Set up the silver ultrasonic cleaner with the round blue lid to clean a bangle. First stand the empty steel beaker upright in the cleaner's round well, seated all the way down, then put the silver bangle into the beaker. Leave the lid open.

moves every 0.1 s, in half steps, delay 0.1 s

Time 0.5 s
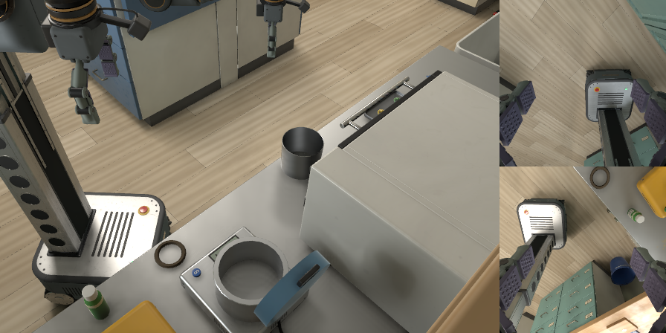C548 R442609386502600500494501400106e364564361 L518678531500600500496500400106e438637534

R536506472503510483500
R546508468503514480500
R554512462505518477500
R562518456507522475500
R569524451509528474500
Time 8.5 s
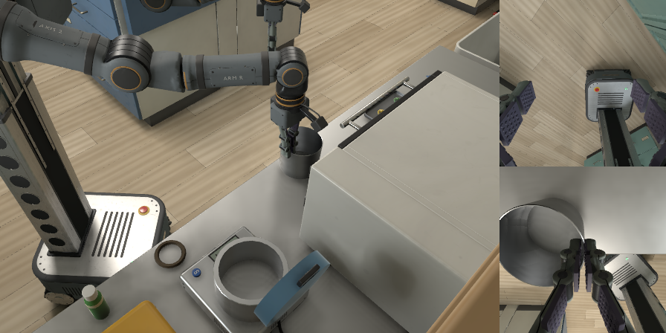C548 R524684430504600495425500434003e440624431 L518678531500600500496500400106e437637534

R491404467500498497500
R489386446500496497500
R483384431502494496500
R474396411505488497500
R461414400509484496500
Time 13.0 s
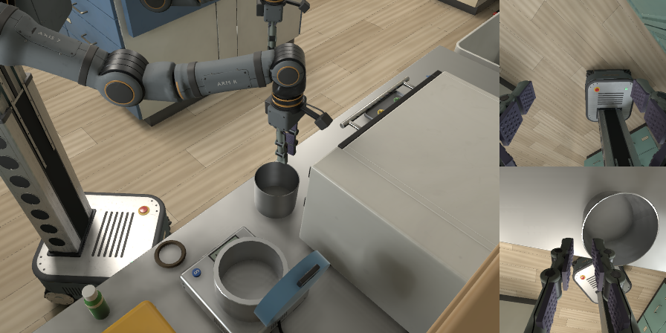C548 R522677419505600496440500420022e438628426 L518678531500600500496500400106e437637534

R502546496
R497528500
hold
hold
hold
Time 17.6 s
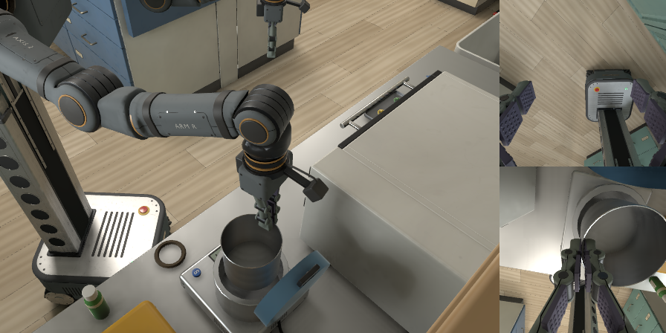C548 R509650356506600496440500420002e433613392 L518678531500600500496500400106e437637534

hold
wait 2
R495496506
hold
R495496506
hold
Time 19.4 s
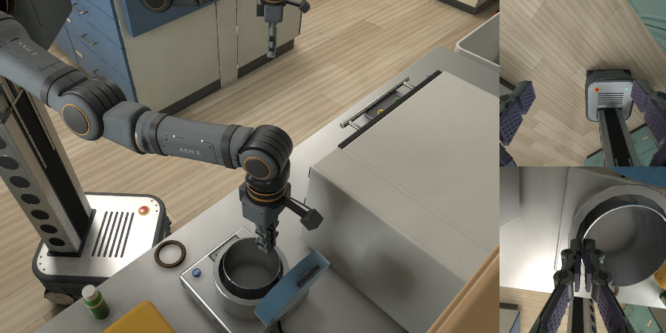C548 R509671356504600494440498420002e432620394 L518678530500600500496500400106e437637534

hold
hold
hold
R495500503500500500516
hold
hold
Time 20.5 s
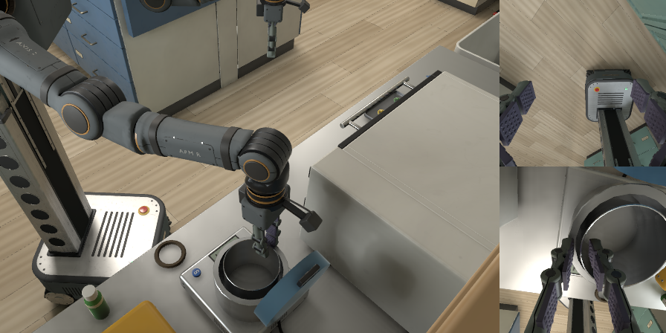C548 R509672357504600494440498420021e432620394 L518678531500600500496500400106e437637534

R494484502
R491470504
R470454514502500499500
R442448526503502498500
R410462539505502497500
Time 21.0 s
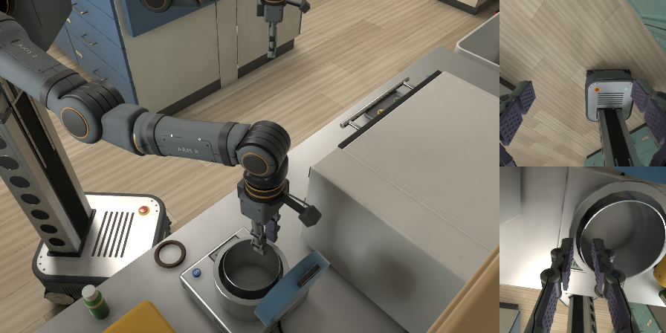C548 R507667357504600494440498420022e431622393 L518678531500600500496500400106e437637534

R385480549505502497500
R374504555505502497500
R371522557508502497500
R378542557
R383560553509500499500
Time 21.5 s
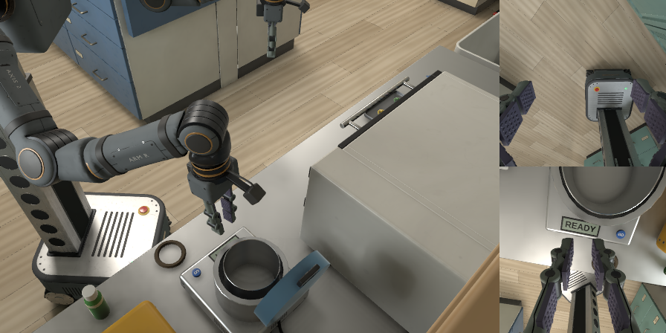C548 R486666367509600496439502421022e410640383 L517678531500600500496500400106e437637534

R394576551509500499500
R400586546509502499500
R408592543509502499500
R417592539
R435578529
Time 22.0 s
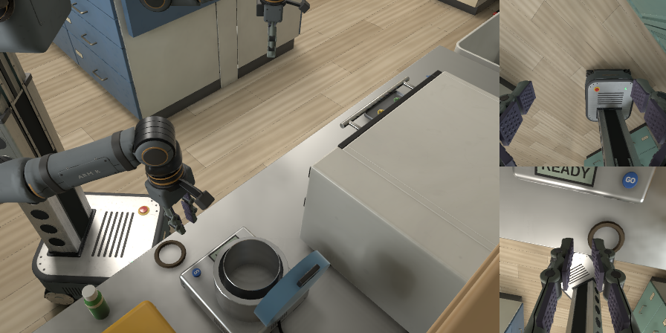C548 R466682376510599500438506421022e382642371 L517678531500600500496500400106e438637534

R453556521504500499500
R472530512
hold
R493502505
hold
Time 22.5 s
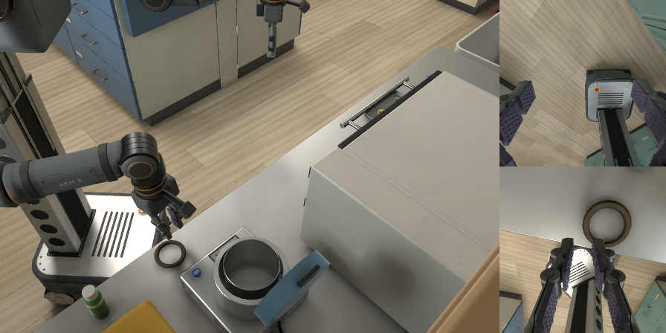C548 R459691379511599502438508422022e372638367 L518678531500600500496500400106e438637534

hold
hold
hold
hold
R499498498
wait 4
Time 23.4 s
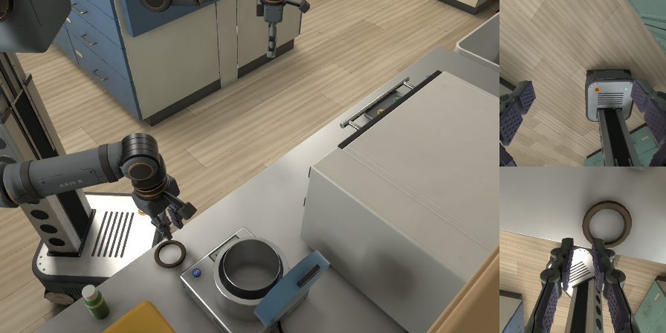C548 R459692379511599502439508422022e372638367 L518678531500600500496500400106e438637534

R502506496
R507518493
R514536488
R515550487
R511552492
R507544495
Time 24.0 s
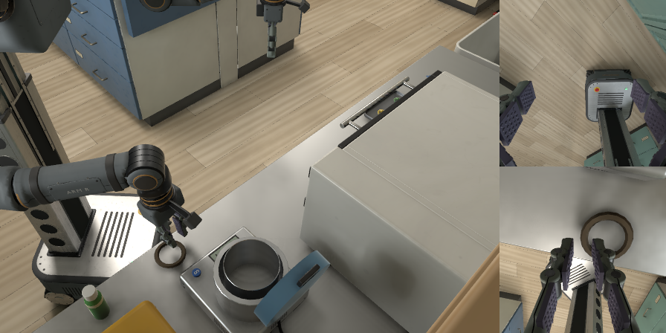C548 R461698377510599503438509422022e373643371 L518678531500600500496500400106e438637534

R500526500
hold
hold
hold
hold
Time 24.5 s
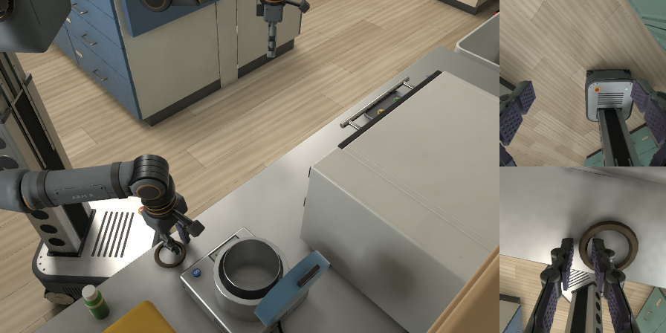C548 R462702377511599502439508422022e374647375 L518678531500600500496500400106e438637534

R498498501500500500478
hold
hold
hold
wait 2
R497498502
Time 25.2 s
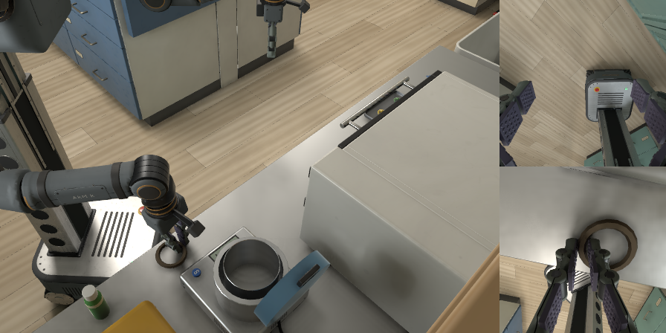C548 R462703377510599502439508422012e374648375 L518678531500600500496500400106e438637534

hold
R497490502
R498476501
R498448501
R497414500
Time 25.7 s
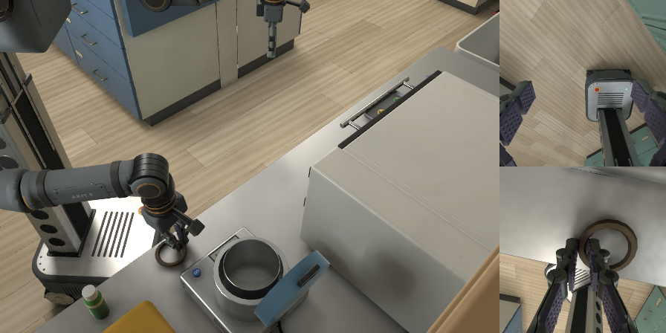C548 R462701377511599502439508422012e374647374 L518678531500600500496500400106e438637534

R497386500
R497368500502500499500
R503362498
R516362491
R537376476
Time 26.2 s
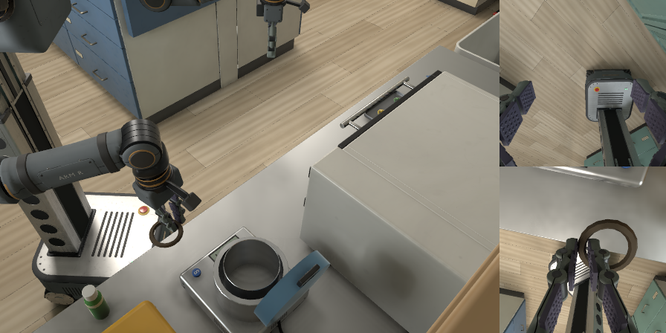C548 R463678376511599503439509422012e375633364 L517678530500600500496500400106e438637534

R564398459
R588430445
R608460438
R616482435499500498500
R619496436
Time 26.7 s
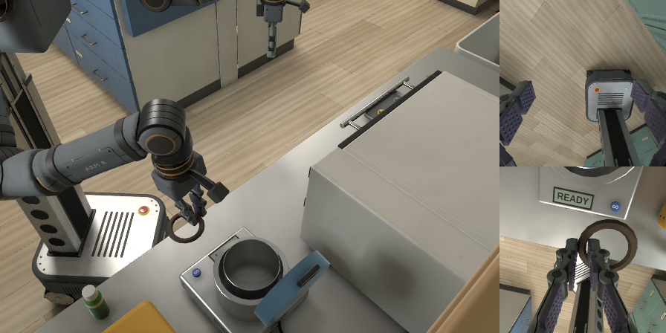C548 R478662366511599504438510422012e393636370 L518678530500600500496500400106e438637534

R616502435
R613504437
R598504445496500498500
R577504460
R548502478
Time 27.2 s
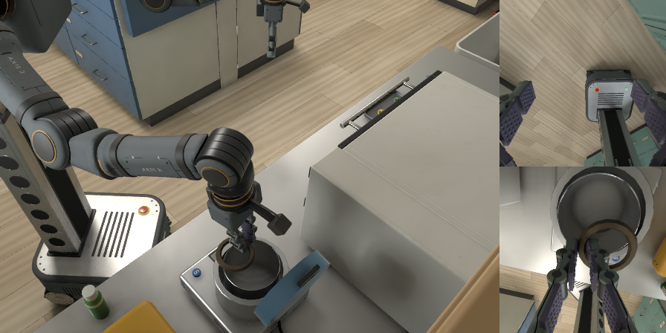C548 R500663353511599505438511422012e420628383 L518678531500600500496500400106e437637534

R523500491
hold
hold
R498496504
hold
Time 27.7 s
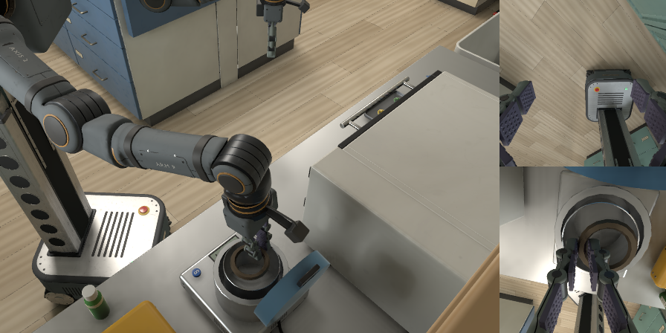C548 R505663350512599503438510422012e427621386 L517678531500600500496500400106e437637534

hold
R496512505
R495528503
R494554502
R496574501
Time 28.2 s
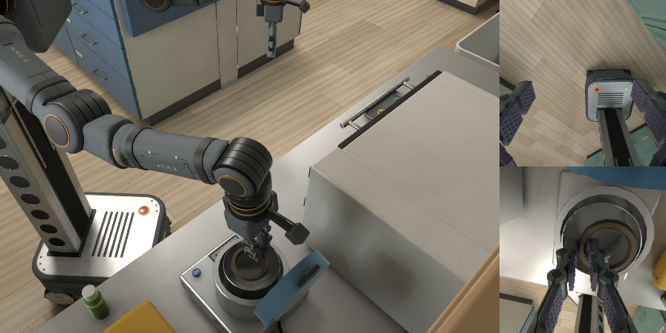C548 R505666350512599504438510422012e427621387 L518678531500600500496500400106e437637534

R496588501
R497590502
R497578502
R495564503
R495546503
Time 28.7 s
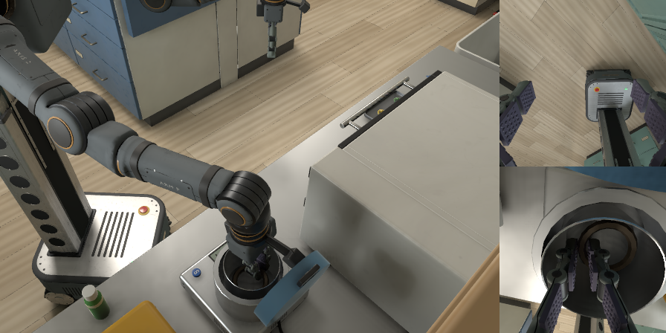C548 R505683350512599504438510422012e427623388 L518678530500600500496500400106e437637534

R495530503
R495514503
hold
hold
R493498505502500499510
R493498505502500499505
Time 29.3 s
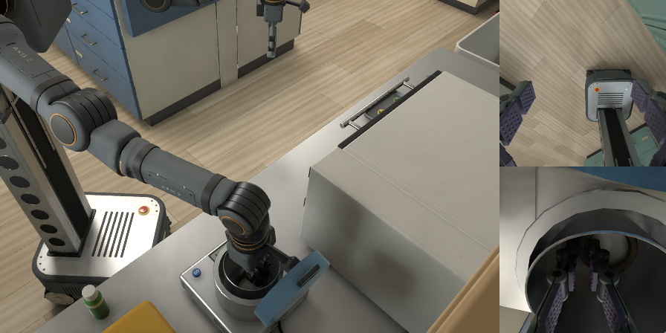C548 R505688350512599503438510422012e428622389 L518678531500600500496500400106e437637534

hold
hold
hold
hold
R495494503
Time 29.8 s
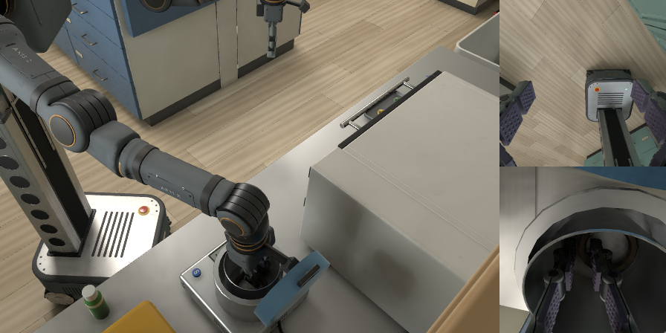C548 R505689350512599504438511422017e428623389 L518678531500600500496500400106e437637534

R495482503
R494462502
R492426503
R491394504
R485374510
R474366516
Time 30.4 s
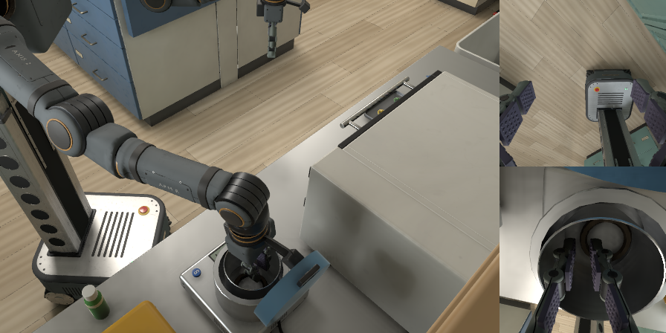C548 R505680350512599504438511422017e426624387 L518678530500600500496500400106e437637534

R454378528
R436394541501500502540
R433422540501500502540
R444444535501500502540
R465468523501500502540
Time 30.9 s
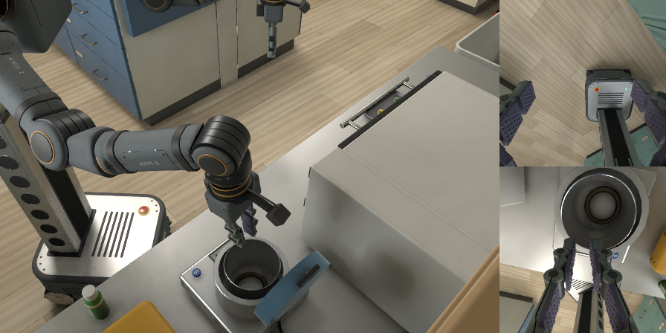C548 R497657355513599503438510422017e419629382 L518678531500600500496500400106e437637534

R482484513501500502540
R493494505501500502540
R497498502501500502540
R497498502501500502540
R497498502500500500529
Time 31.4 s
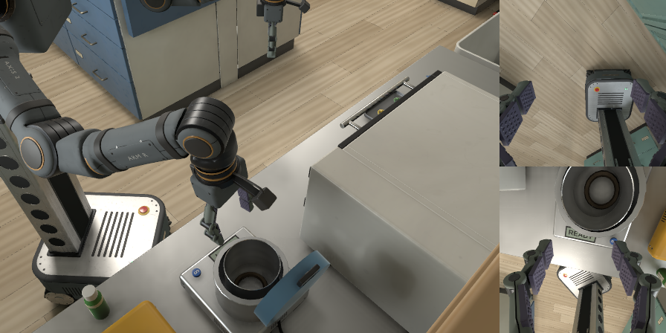C548 R493653357512599503438510422077e416630380 L518678531500600500496500400106e437637534

hold
hold
hold
hold
hold
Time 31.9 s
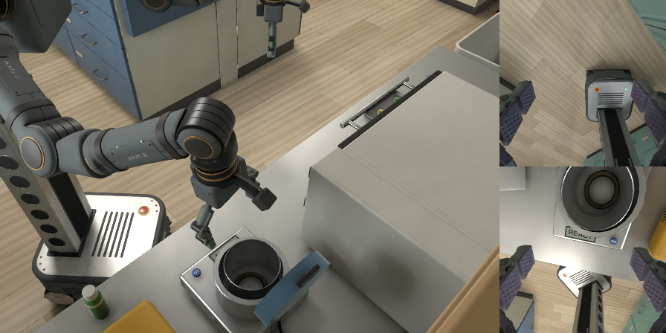C548 R493653357512599503438510422106e416630380 L518678531500600500496500400106e437637534

hold
hold
hold
hold
hold
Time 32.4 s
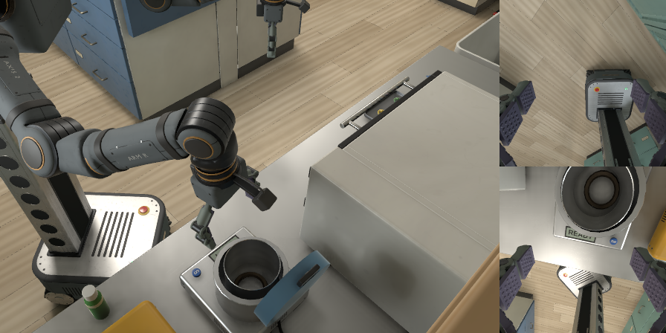C548 R493653357512599503438510422106e416630380 L518678531500600500496500400106e437637534

done
